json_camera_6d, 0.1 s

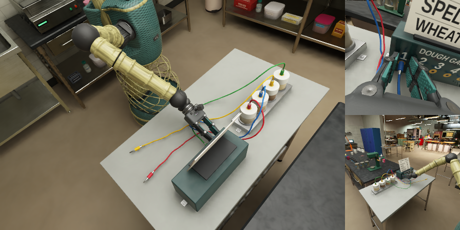R 184 89 1026, 68 72 -13, -71 62 -33, 30. Camera 968, -15 -59 -79
{"arm": {"position": [0.184, 0.089, 1.026], "rotation": [0.154, -0.317, -0.936, -0.714, 0.620, -0.327], "gripper": 0.030}}

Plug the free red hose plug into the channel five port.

{"arm": {"position": [0.166, 0.076, 1.016], "rotation": [0.151, -0.286, -0.946, -0.745, 0.596, -0.299], "gripper": 0.040}}
